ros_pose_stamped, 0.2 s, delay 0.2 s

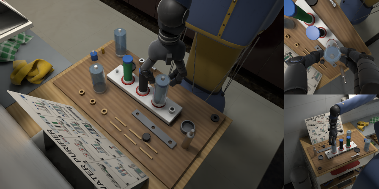R 636 18 189, -1 1 -100, -65 76 1, 46, tips 0 -34 176, 15 34 178, -15 35 178. Camera 1069 230 760, -48 -32 -82, -60 80 4
pose: {position: {x: 0.6358, y: 0.0180, z: 0.1886}, orientation: {x: 0.345, y: -0.939, z: -0.006, w: 0.001}}
gripper: {position: 0.0460}
thumb: {thumb_x: 0.0000, thumb_y: -0.0344, thumb_z: 0.1763}
index: {index_x: 0.0152, index_y: 0.0335, index_z: 0.1777}
middle: {middle_x: -0.0152, middle_y: 0.0347, middle_z: 0.1777}

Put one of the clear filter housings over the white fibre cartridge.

pose: {position: {x: 0.6322, y: 0.0161, z: 0.1875}, orientation: {x: -0.014, y: -1.000, z: -0.008, w: 0.001}}
gripper: {position: 0.0313}
thumb: {thumb_x: 0.0000, thumb_y: -0.0104, thumb_z: 0.1689}
index: {index_x: 0.0152, index_y: 0.0148, index_z: 0.1727}
middle: {middle_x: -0.0152, middle_y: 0.0144, middle_z: 0.1719}
